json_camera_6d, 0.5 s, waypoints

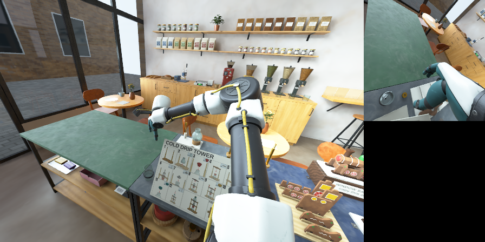R -153 69 714, -5 90 43, -42 -41 81, 76, tips 15 1 125, 24 92 125, 6 93 125, -10 40 66, -21 39 59. Base. Head -57 23. Camera 1416, 7 -90 -43
{"arm": {"position": [-0.153, 0.069, 0.714], "rotation": [-0.905, 0.140, -0.401, -0.422, -0.412, 0.808], "gripper": 0.076, "thumb": [0.015, 0.001, 0.125], "index": [0.024, 0.092, 0.125], "middle": [0.006, 0.093, 0.125], "ring": [-0.010, 0.040, 0.066], "little": [-0.021, 0.039, 0.059]}, "base": [0.000, 0.000, 0.000], "head": [-1.000, 0.398]}

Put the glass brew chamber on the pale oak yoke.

{"arm": {"position": [-0.188, 0.227, 0.727], "rotation": [-0.978, 0.027, -0.209, -0.199, -0.439, 0.876], "gripper": 0.077, "thumb": [0.015, 0.001, 0.125], "index": [0.023, 0.092, 0.125], "middle": [0.007, 0.093, 0.125], "ring": [-0.010, 0.041, 0.066], "little": [-0.021, 0.039, 0.059]}, "base": [0.000, 0.000, 0.000], "head": [-0.998, 0.399]}
